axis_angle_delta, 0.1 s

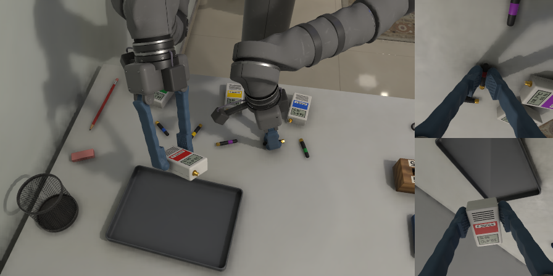R 586 -317 170, 57 5 -82, -60 71 -37, 44. L 480 -97 15, 0 25 -97, -100 0 0, 7. Camera 914 -290 680, -57 6 -82, 12 99 -1

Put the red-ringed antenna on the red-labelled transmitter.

right position: 0.0 0.0 0.0; gripper: 3.3
left position: -0.1 0.1 -0.3; rotation: 0.85 0.11 0.52 0.4; gripper: 0.7
